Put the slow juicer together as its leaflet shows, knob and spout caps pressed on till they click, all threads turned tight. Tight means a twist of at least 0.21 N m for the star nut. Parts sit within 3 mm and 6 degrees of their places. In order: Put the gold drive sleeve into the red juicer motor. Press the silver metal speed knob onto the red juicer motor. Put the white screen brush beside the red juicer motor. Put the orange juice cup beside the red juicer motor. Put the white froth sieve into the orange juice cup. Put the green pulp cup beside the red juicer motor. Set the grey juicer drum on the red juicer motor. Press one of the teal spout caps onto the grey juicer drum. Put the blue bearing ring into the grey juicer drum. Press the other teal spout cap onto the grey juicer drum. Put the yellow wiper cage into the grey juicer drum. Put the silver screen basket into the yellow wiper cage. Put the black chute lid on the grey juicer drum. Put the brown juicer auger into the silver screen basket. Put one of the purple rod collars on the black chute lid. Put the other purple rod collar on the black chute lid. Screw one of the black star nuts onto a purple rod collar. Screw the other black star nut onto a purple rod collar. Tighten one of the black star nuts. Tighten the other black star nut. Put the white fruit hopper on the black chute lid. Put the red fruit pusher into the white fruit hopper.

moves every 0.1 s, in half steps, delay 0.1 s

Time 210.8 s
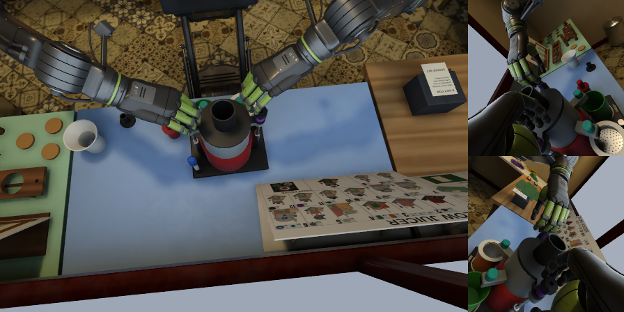C573 R467624310518598498598482488049t515517624i522580626m505581626r488578621l472579609e373583356 L512624324484598493592517536044t515483624i521425625m504424625r487421622l472421609e597602381

R525500499i499494499r499499500e515490490 L522500417m500499500r500502499
R529500554i500495500e496486507 L542500449r500499500
R518496590i500499500m500501500r500501500e477482525 L544496494
R492494577e467492532 L517494538
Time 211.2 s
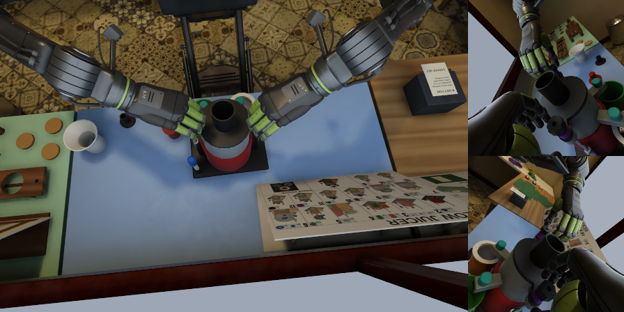C573 R471625313518598498598482487043t515517624i521575625m504576625r487576621l472579609e375581354 L517625310484599494592517536044t515483624i521424625m504424625r488424621l472421609e593602376

R472496539m500501501e470504527 L485496563
R471498484 L468500576
R481498444 L467500573i501511500
R487498420r499493499 L471500531i500503500m501508498
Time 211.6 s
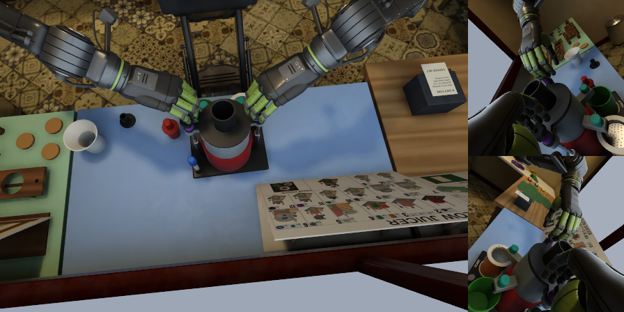C573 R467624318518598498598482488044t515517624i521576625m504577625r489586622l472579609e370581359 L514624322484598492591517537047t515483624i521423625m504420626r486416622l472421609e597602381

R491500421m499497499r499491499 L477498478m500503499r501508499
R508500456m499491498r500496500e528496479 L497500435i500499500m500501500r501507499
R524500500r500499500 L522500420r500502500
R529498554i499495500m500499500r500500501 L539498449
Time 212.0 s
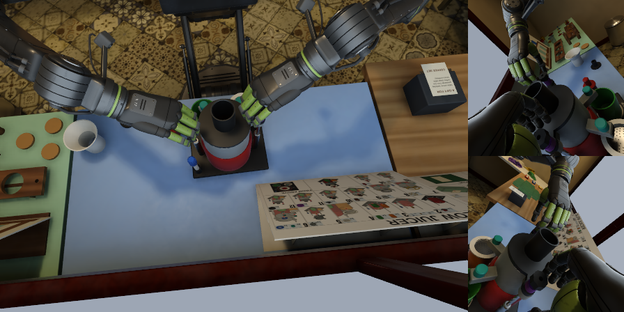C573 R469625306518598498598482487045t515517624i521578625m504576625r487576621l472579609e375583354 L512625315484599493592517536044t515483624i521425625m504424625r488425621l472421609e594602377

R519496588i500499500r500501500 L542496493m500499500r500498500
R492496577m500501500e467488532 L518496536r500499500
R470496538m500501500 L487496564
R471498484i500501500 L468498576e522494529
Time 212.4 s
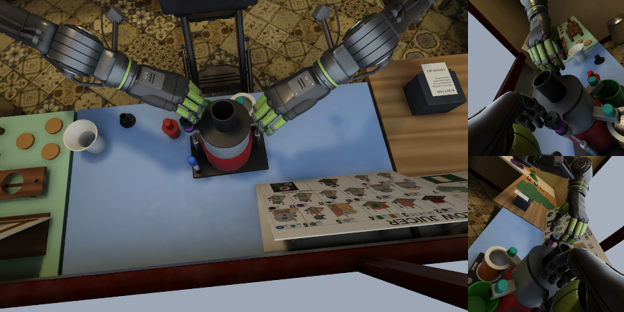C573 R470624320518598497598482487044t515517624i521576625m504576625r487577622l472579609e371580358 L518624315484598493591518537049t515483624i519414626m504423625r488423621l472421609e595603378

R482500445 L467498573i501511499e516488521
R488498421r499493500 L470498532i500503500m501509499
R490498420r498491499 L475500480i500500501m500503500r502508499
R508500456m499491499r500496500 L496500434i500499500m500501500r501506499
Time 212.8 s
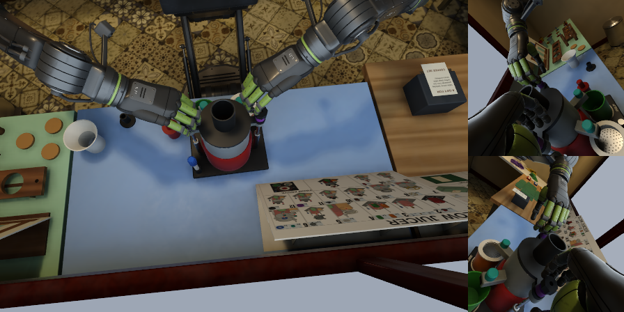C573 R467624310518598498598482488049t515517624i522580626m505582626r488578622l472579609e373582356 L512624324484598493592517536044t515483624i521425625m504424625r488421622l472421609e597602382

R525502499i499494500m500497500r500499500 L522500420i500499500r500502500
R529500554i499495500e498478509 L541498450m500499500r499500500
R518496590i500499500m500501500r500501500e480474525 L544496491
R492494580 L518496536r500499500
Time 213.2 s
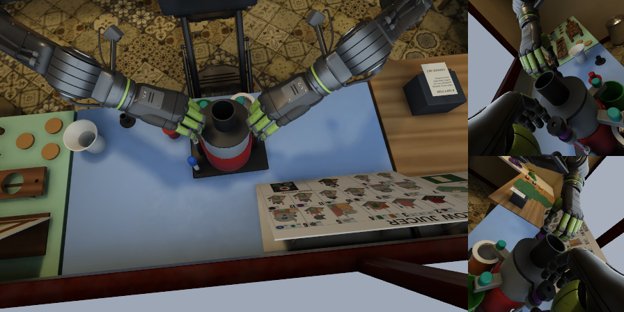C573 R471625313518598498598482487043t515517624i521575625m504576625r488576622l472579609e375581354 L517625310484599494592517536044t515483624i521424625m504424625r487424621l472421609e593603376

R470496538 L487498564
R470498483 L468500576i501508500
R481498444 L466500572i501512499
R488498421r499493499 L470500532i500504500m502509499
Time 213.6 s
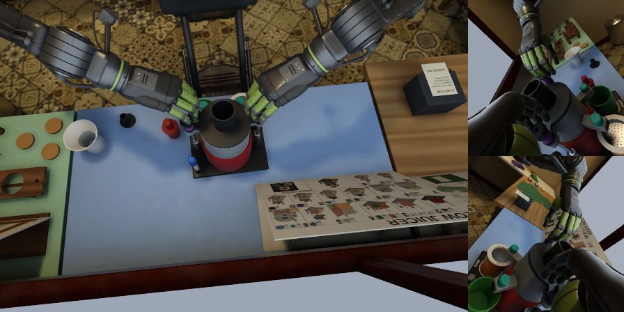C573 R467625318518598498598482488044t515517624i521576625m504576625r489586622l472579609e370581359 L514624322484598492591518537047t515483624i521423626m503419626r486416622l472421609e597603381

R491500421r498491499e529508472 L477498481i501500500m500503500r502508499
R508502456m498491499r500496500e528494479 L496498436i500498500m500501500r501507499
R524500492r500499500 L518500419r500502500
R523498510i499495500m500499500 L519498450m500499500r500500501e487496482
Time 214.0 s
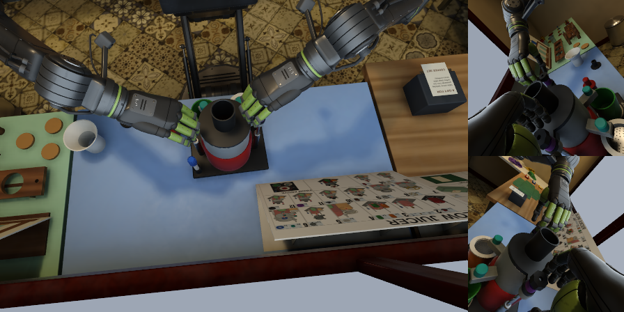C573 R469625306518598498598482488045t515517624i521578625m504576625r487576622l472579609e376582354 L512625315484599493592517536044t515483624i521424625m504424625r488425621l472421609e594603377

Ri500499500r500501500 L508496488r499498501
hold
Ri500501500m500501500
L500500500
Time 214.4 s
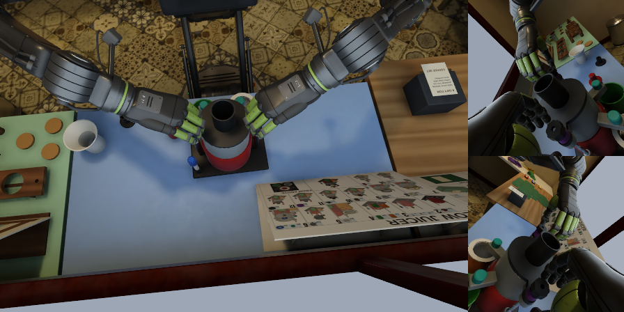C573 R471624308518598497598482487044t515517624i521576625m504576625r488577622l472579609e377582353 L514624311484598493592517536045t515483624i521424625m504424625r487423622l472421609e592602375

hold
R501500499
hold
hold
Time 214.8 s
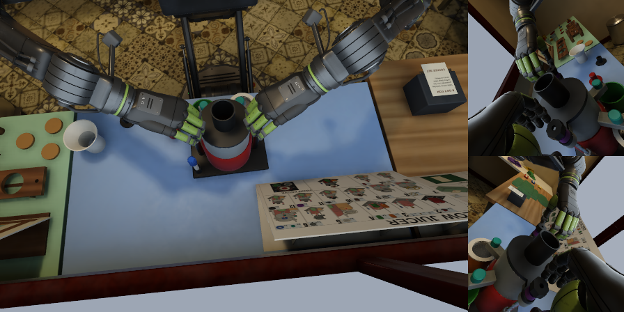C573 R471625307518598497597482487044t515517624i521576625m504576625r488577622l472579609e377582353 L514625311484599493592517536045t515483624i521424625m504424625r487423622l472421609e592602375

hold
hold
R505498545 L521498503
R506500585e473482527 L536498509
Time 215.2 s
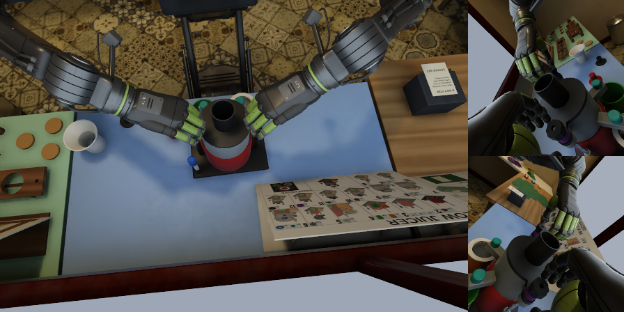C573 R471625308518598497597482487044t515517624i521576625m504576625r488577622l472579609e377582353 L514625311484599493592517536045t516483624i521424625m504423625r487423622l472421609e592602375

R489498577 L517498535
R470496538 L487496561
R471498487 L470498576i501508500
R482498445 L467498573i501512500
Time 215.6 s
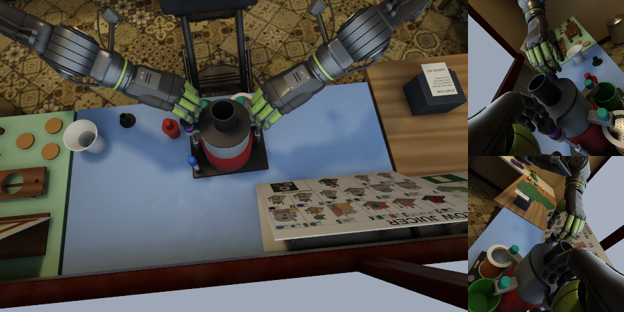C573 R468625320518598497598482487044t515517624i521576625m504576625r488582622l472579609e370580359 L516625318484598493591518537051t515483624i521419625m502416627r487423622l472421609e596602380

R488498421r499492499e527510471 L470498532i500503500m502509498
R491498421m499496499r499491499e533502470 L475498480m500503499r503509499
R508500456m499492498r500497500e525500479 L497500432i500498500m500501500r502507499
R526500502i499494499e515496490 L524500418r501502499
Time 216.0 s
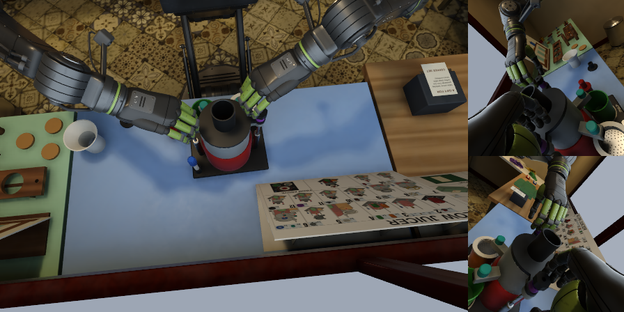C573 R467625306518598498598482488047t515517624i522581626m504577625r488576621l472579609e375582355 L511625321484598493592517536044t515483624i521425625m504424625r488423622l472421609e596602380

R529498554m500499500r500501500e499482507 L542498449r500499500
R516496589i500499500m500501501r500501500 L544496494r499498500
R493494578 L518496536
R472496539i500501500 L485498563
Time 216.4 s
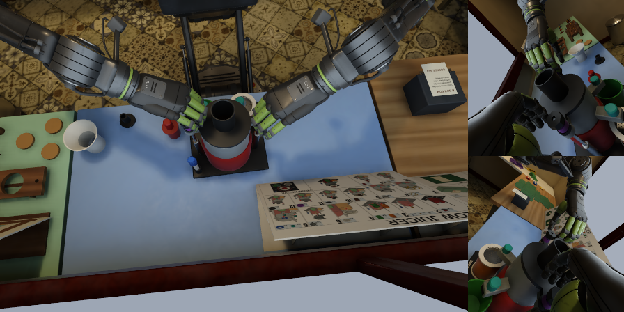C573 R471625318518598497598482487044t515517624i521576625m504576625r488577621l472579609e374579356 L518625312484598493591518536046t515483624i520420626m504424625r488423622l472421609e594603377

R471500484 L468498576i502508500
R481498444 L467498573i502512499
R488498421r499493499e526510472 L470498532i501504500m502509498
R491498421r499491499e531504472 L475500480500500500500i501500500m500502499r502509499
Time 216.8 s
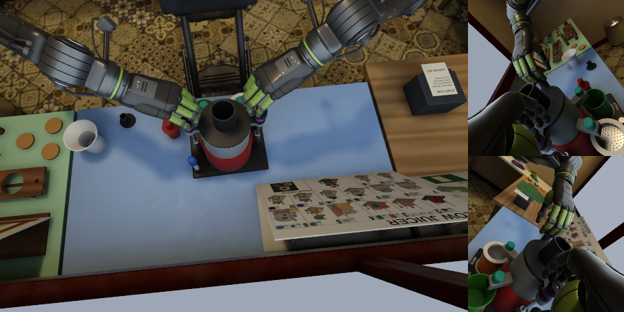C573 R467625313518598498598482488048t515517624i521576625m505583627r488582622l472579609e371582358 L513625325484598493592517536044t516483624i521425625m504423625r486417622l472421609e598603382

R508500456m499491498r500497500 L497500435i500498500r501507499e473496464
R526502502i499494500m500497499 L524500418m500499500r500502500
R529498554i499496500m500499499 L542496449r500499500
R519496588i500499500m500501500r500501500 L542498493
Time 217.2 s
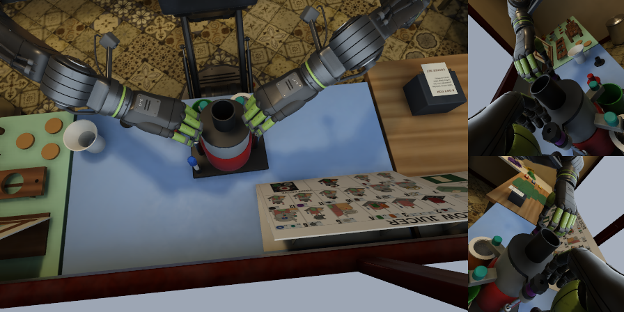C573 R470626308518598498598482487044t515517624i521577625m504575625r488576622l472579609e376581353 L514625311484599493592517536044t515483624i521424625m504424625r488425621l472421609e593602376

R492496577 L518496536
R470498538e470502527 L484496564
R470498486e492506506 L468498576i501508500
R482498445r500498500e513512482 L466498575i501512500
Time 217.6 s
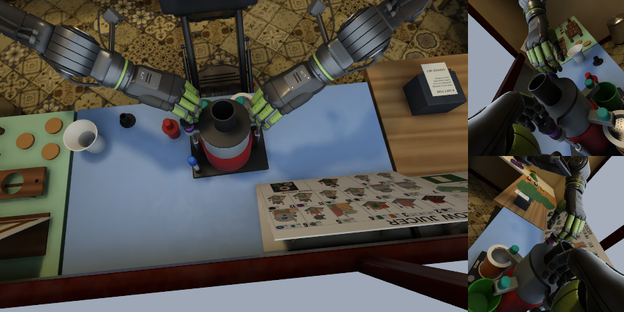C573 R468625320518598497597482487044t515517624i521576625m504576625r488581622l472579609e370580360 L516625318484598492591518537051t516483624i521418625m503416626r488423621l472421609e596603380

R488498421e527512471 L470500532i500504500m501509499r501503500
R490498420r498491499 L477500481i501500500m500503500r502509499
R508500456m499492499r499497500 L497500435i500498500m500501500r501507500
R527500500i498494500r500499500 L522500417m500499500r500502500
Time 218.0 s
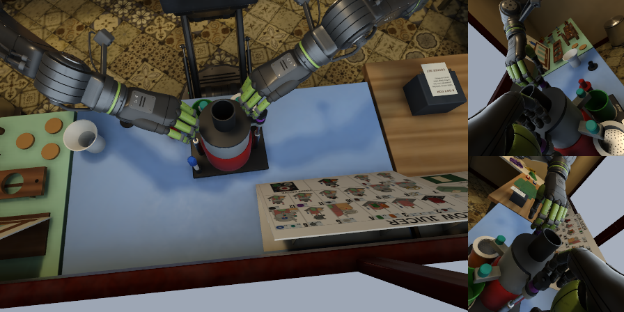C573 R467625306518598498598482488047t515517624i522581625m504577625r487577621l472579609e375582355 L511625321484598493591517536044t516483624i521425625m504425625r488424621l472421609e596603380

R529498554i499496500m500499500 L539498449r500499500
R516498589i500499500m500501500r500501500e478478526 L544496494e510498515
R492496577 L518494536e521492525
R472496539 L487496564
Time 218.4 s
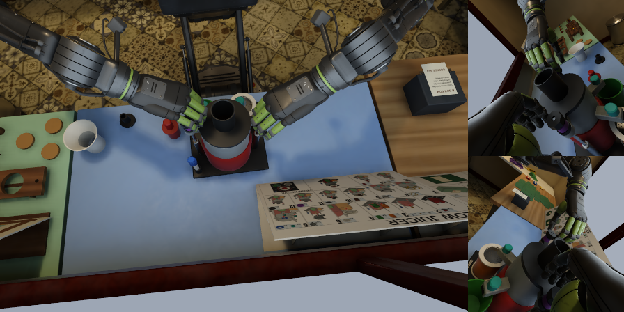C573 R471625318518598497598482487044t515517624i521575625m504576625r487577622l472579609e374579356 L518625312484598493591517537046t516483624i521420626m504424625r488424621l472421609e594603377

R471498484i500501500 L468498576i501507499
R481498444 L466498572i501512499
R488498421r499492499e526512469 L470498532i500504500m501509499
R491498421m499496499e530504471 L475498483i500500501r501509499
